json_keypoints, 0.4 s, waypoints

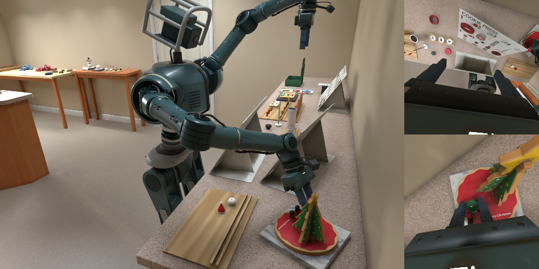R 603 -234 972, 46 -20 -86, -38 -93 1, 29. L 490 260 1408, 0 0 -100, 0 -100 0, 110. Base. Camera 617 -1005 1522, -41 83 -39, 90 42 -4
{"right": {"points": [547.3, -210.1, 1075.3, 611.8, -211.4, 971.3, 593.4, -256.6, 971.8]}, "left": {"points": [489.6, 259.8, 1528.3, 489.6, 194.7, 1408.3, 489.5, 324.7, 1408.3]}, "base": [0.0, 0.0, 0.000]}

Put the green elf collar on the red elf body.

{"right": {"points": [547.2, -209.2, 1063.6, 611.3, -211.5, 959.6, 593.8, -254.4, 960.1]}, "left": {"points": [489.6, 260.0, 1528.2, 489.7, 195.0, 1408.2, 489.6, 325.0, 1408.2]}}
